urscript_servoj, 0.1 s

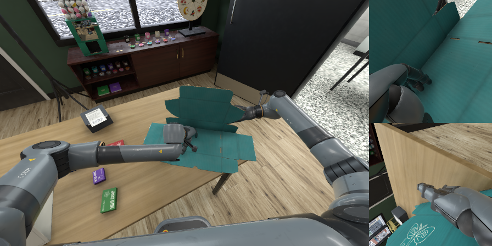R joints 22 55 -19 74 132 -76 75, 577 -253 149, 1 95 32, 29 31 -91, 28, tips 71 87 86, 31 127 110, 6 136 117, -20 129 111. L joints 53 36 -84 107 24 -57 63, 486 -65 21, -2 3 -100, -81 58 3, 96, tips 17 13 122, 29 -106 123, 6 -106 125, -18 -107 121. Torso joints 673. Base. Head -6 50. Camera 124 -7 623, 64 -6 -77, -10 -100 0
servoj([0.3881, 0.9537, -0.3244, 1.2891, 2.2973, -1.3180, 1.3068]) # right
rq_move(182) # right
set_thumb([0.071, 0.087, 0.086]) # right
set_index([0.031, 0.127, 0.110]) # right
set_middle([0.006, 0.136, 0.117]) # right
set_ring([-0.020, 0.129, 0.111]) # right
servoj([0.9220, 0.6263, -1.4696, 1.8757, 0.4144, -0.9973, 1.1012]) # left
rq_move(0) # left
set_thumb([0.017, 0.013, 0.122]) # left
set_index([0.029, -0.106, 0.123]) # left
set_middle([0.006, -0.106, 0.125]) # left
set_ring([-0.018, -0.107, 0.121]) # left
set_torso([0.673])
set_base([0.000, 0.000, 0.0000])
set_head([-0.0979, 0.8805])

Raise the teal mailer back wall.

servoj([0.4286, 0.9463, -0.3070, 1.2050, 2.2985, -1.3127, 1.3459]) # right
set_thumb([0.072, 0.087, 0.087]) # right
set_index([0.032, 0.127, 0.110]) # right
set_ring([-0.020, 0.130, 0.111]) # right
servoj([0.9307, 0.6149, -1.4759, 1.8545, 0.4621, -1.0009, 1.0826]) # left
set_index([0.029, -0.105, 0.123]) # left
set_middle([0.006, -0.105, 0.126]) # left
